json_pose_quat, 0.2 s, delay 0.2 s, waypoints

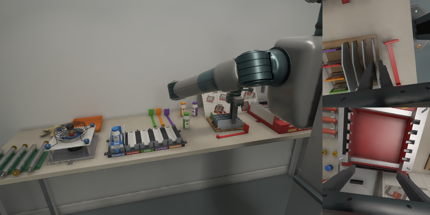R 604 -300 169, 0 0 -100, 0 100 0, 128. L 441 71 61, 0 0 -100, -100 7 0, 16. Base. Camera -518 654 601, 91 -14 -38, -18 -98 -6
{"right": {"position": [0.604, -0.300, 0.169], "rotation": [0.001, 0.000, -1.000, 0.000], "gripper": 0.128}, "left": {"position": [0.441, 0.071, 0.061], "rotation": [0.001, 0.681, -0.732, -0.002], "gripper": 0.016}, "base": [0.000, 0.000, 0.000]}

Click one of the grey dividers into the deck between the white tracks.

{"right": {"position": [0.603, -0.301, 0.169]}, "left": {"position": [0.441, 0.070, 0.058], "rotation": [0.001, 0.676, -0.737, 0.000]}}
